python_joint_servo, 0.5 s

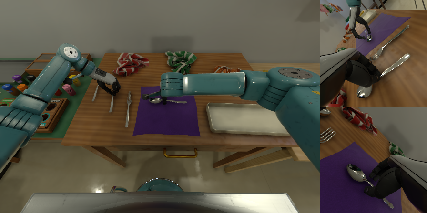R joints 87 18 -95 103 -142 83 -90, 524 -20 844, 1 0 -100, 100 1 1, 28, tips 15 25 124, 21 68 125, 4 68 125. L joints 61 34 -36 69 84 -90 -69, 561 236 845, 0 -1 -100, -3 100 -1, 0, tips 16 -41 123, 21 -51 125, 4 -51 125. Torso joints 248. Base. Head 0 55. Camera 164 0 1291, 58 0 -82, 0 -100 0
right.servo_j([1.512, 0.321, -1.654, 1.793, -2.482, 1.441, -1.574])
right.gripper.move(0.028)
right.move_thumb(0.015, 0.025, 0.124)
right.move_index(0.021, 0.068, 0.125)
right.move_middle(0.004, 0.068, 0.125)
left.servo_j([1.072, 0.585, -0.626, 1.197, 1.474, -1.567, -1.209])
left.gripper.move(0.000)
left.move_thumb(0.016, -0.041, 0.123)
left.move_index(0.021, -0.051, 0.125)
left.move_middle(0.004, -0.051, 0.125)
torso.move(0.248)
base.move(0.000, 0.000, 0.000)
head.move(0.001, 0.959)

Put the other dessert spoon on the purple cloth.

right.servo_j([1.582, 0.346, -1.602, 1.842, -2.389, 1.479, -1.622])
right.gripper.move(0.027)
right.move_index(0.021, 0.067, 0.125)
left.servo_j([1.088, 0.592, -0.620, 1.218, 1.481, -1.590, -1.181])
left.gripper.move(0.001)
left.move_thumb(0.016, -0.045, 0.122)
left.move_index(0.020, -0.047, 0.124)
left.move_middle(0.004, -0.050, 0.124)
